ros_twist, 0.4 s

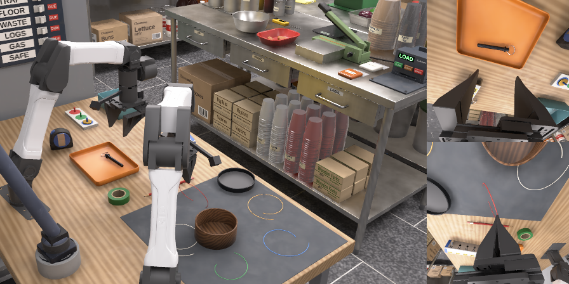R 372 -54 961, 0 10 -99, -98 -19 -2, 0. L 397 297 969, -1 3 -100, 3 100 3, 75. Camera -391 -854 1715, 63 59 -50, 70 -72 3

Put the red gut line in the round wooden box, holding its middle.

right_twist: {linear: {x: 0.007, y: -0.004, z: 0.110}, angular: {x: 0.04, y: -0.04, z: 0.00}}
right_gripper: {position: 0.000}
left_twist: {linear: {x: 0.000, y: 0.000, z: 0.000}, angular: {x: 0.00, y: 0.00, z: 0.00}}
left_gripper: {position: 0.075}
